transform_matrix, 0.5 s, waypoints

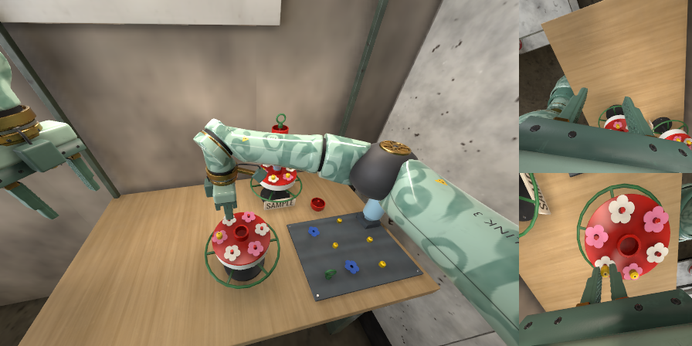R 465 82 170, 0 0 -100, -98 -18 0, 14. L 379 340 316, 1 0 -100, 95 -32 1, 60. Base. Head 0 38. Camera 159 0 542, 79 0 -61, 0 -100 0
right matrix: 0.179 -0.984 -0.003 0.465 -0.984 -0.179 0.004 0.082 -0.004 0.002 -1.000 0.170; gripper: 0.014
left matrix: 0.315 0.949 0.012 0.379 0.949 -0.315 -0.001 0.340 0.003 0.012 -1.000 0.316; gripper: 0.060
base: 0.000 0.000 0.000
head: 0.000 0.661

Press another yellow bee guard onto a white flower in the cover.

right matrix: 0.180 -0.984 0.006 0.465 -0.984 -0.180 0.005 0.086 -0.004 -0.007 -1.000 0.154; gripper: 0.000
head: -0.003 0.661
